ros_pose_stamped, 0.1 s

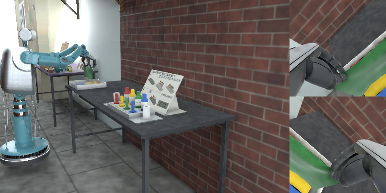R 700 -101 216, -1 0 -100, 100 0 -1, 1, tips 17 41 123, 22 58 125, 4 56 124. L 700 99 217, -1 0 -100, -100 0 1, 0, tips 17 -42 123, 21 -58 125, 4 -55 124. Base. Camera -191 -2777 532, 48 85 -22, 87 -50 0
right_pose: {position: {x: 0.6999, y: -0.1009, z: 0.2158}, orientation: {x: -0.707, y: -0.707, z: 0.005, w: 0.003}}
right_gripper: {position: 0.0009}
right_thumb: {thumb_x: 0.0169, thumb_y: 0.0412, thumb_z: 0.1225}
right_index: {index_x: 0.0221, index_y: 0.0580, index_z: 0.1252}
right_middle: {middle_x: 0.0036, middle_y: 0.0564, middle_z: 0.1240}
left_pose: {position: {x: 0.7000, y: 0.0993, z: 0.2166}, orientation: {x: 0.708, y: -0.707, z: -0.005, w: 0.004}}
left_gripper: {position: 0.0000}
left_thumb: {thumb_x: 0.0166, thumb_y: -0.0418, thumb_z: 0.1226}
left_index: {index_x: 0.0211, index_y: -0.0576, index_z: 0.1249}
left_middle: {middle_x: 0.0044, middle_y: -0.0546, middle_z: 0.1239}
base: {forward: 0.0000, left: 0.0000, turn_left: 0.000}

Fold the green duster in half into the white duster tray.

right_pose: {position: {x: 0.6998, y: -0.1010, z: 0.2158}, orientation: {x: -0.707, y: -0.707, z: 0.005, w: 0.003}}
right_gripper: {position: 0.0000}
right_thumb: {thumb_x: 0.0176, thumb_y: 0.0610, thumb_z: 0.1134}
right_index: {index_x: 0.0202, index_y: 0.0412, index_z: 0.1182}
right_middle: {middle_x: 0.0041, middle_y: 0.0499, middle_z: 0.1210}
left_pose: {position: {x: 0.6999, y: 0.0994, z: 0.2166}, orientation: {x: 0.708, y: -0.707, z: -0.005, w: 0.004}}
left_thumb: {thumb_x: 0.0182, thumb_y: -0.0613, thumb_z: 0.1138}
left_index: {index_x: 0.0198, index_y: -0.0415, index_z: 0.1182}
left_middle: {middle_x: 0.0046, middle_y: -0.0483, middle_z: 0.1209}
